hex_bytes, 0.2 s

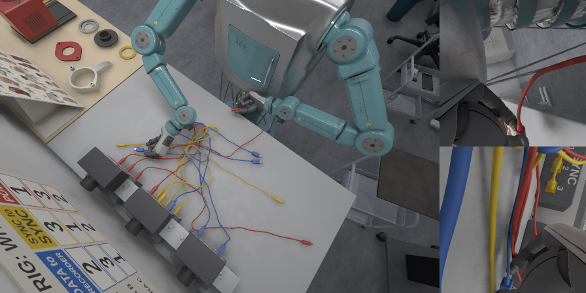R -259 797 301, -83 56 8, -10 1 -100, 12, tips 14 28 124, 15 66 125, 7 43 74. L 103 766 478, -82 55 -19, 22 0 -98, 1, tips 15 -36 124, 17 -59 125, 6 -45 63. Base. Camera 809, 4 93 37, 100 -4 0

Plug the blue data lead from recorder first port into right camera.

7FA812805800800800E1B800800800800800800800800800800800800800800800FFF800800800800800800800800800800800800
